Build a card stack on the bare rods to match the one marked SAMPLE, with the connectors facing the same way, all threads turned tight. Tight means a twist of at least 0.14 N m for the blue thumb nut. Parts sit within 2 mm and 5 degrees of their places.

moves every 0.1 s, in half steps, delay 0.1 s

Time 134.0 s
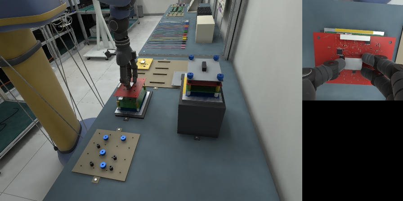C538 R464602417501600500521500598029t500475676i515527678m485527678e433472324

R498508501
R499508503
R499508503
R496508501
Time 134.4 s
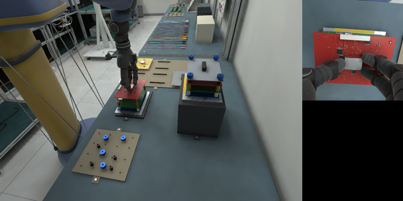C538 R464604417501600500521500598029t500475676i515527678m485527678e434474324

R496508501i500488496m500487496
R499508503
R499508503
R496506501
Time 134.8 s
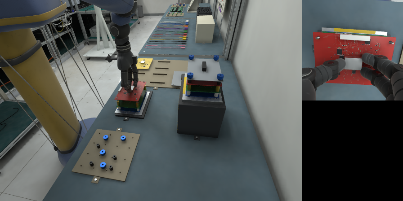C538 R464607417501600500521500598029t500475676i515526678m485527678e434475325

R496506501
R499508503e499498496
R499508503
R499504503
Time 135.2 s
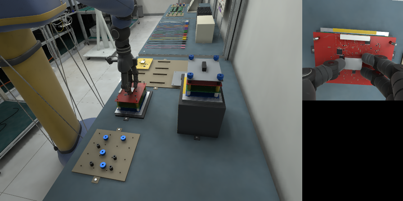C538 R464610417501600500521500598029t500475676i515526678m485527678e435475325

R497502503
hold
hold
R498496501
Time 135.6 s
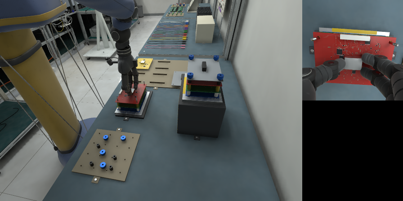C538 R464610417501600500521500598029t500475676i515526678m485527678e435476325

Rt500511497i500491498m500491497
Rt500504499i500497499m500497499
Rt500499500i500501500m500501500
R499498503t500498500i500502500m500502500
Rt500497500i500503500m500503500
Rt500496500i500504500m500504500
Rt500493500i500505500m500504500
Rt500495500i500502500
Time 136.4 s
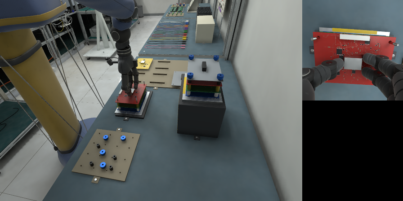C538 R464610417501600500521500598038t500470677i515531678m485531678e435476325

Ri500501500
hold
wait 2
R498478501t500509500i500492500m500491500
R497460497500498500500t500513500i500488500m500488500
